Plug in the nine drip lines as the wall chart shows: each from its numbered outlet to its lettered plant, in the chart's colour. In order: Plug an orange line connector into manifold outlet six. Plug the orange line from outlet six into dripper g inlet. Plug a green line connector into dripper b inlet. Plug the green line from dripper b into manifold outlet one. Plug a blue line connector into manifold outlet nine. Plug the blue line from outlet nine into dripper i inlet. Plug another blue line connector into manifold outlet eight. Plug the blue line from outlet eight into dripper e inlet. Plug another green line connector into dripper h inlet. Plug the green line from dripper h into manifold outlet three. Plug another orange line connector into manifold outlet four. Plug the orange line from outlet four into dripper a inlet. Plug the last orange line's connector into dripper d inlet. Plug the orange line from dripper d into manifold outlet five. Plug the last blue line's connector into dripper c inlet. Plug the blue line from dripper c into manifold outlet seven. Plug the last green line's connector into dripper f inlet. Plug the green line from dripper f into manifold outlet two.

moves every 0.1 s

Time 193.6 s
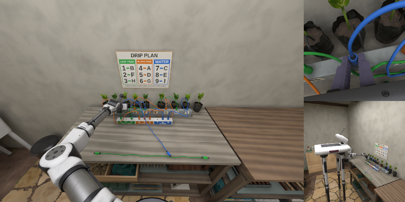C534 R436640418501568573600499500015e424593287 E500534

R500501500
R500500500
hold
hold
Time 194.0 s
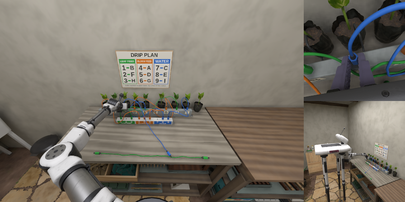C534 R436639418501570572600498500015e424592287 E500534

R500500500500500500512
hold
hold
hold
R500500500
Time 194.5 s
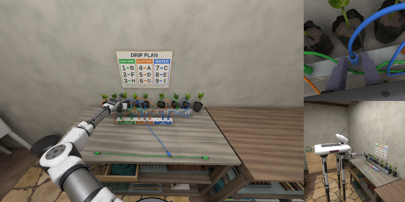C534 R436639418501570572600498500026e424592287 E500534

hold
R500495496499500500497
R499484488
R498471478500500500500e487483479
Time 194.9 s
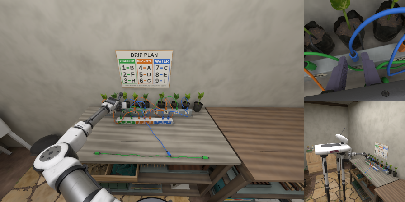C534 R436634414501570571600499500023e423590285 E500534

R498458470500500500496e484475472
R503454462495499499500e487467473
R510457455487497497503e492461478
R523471451479495495500e499461489
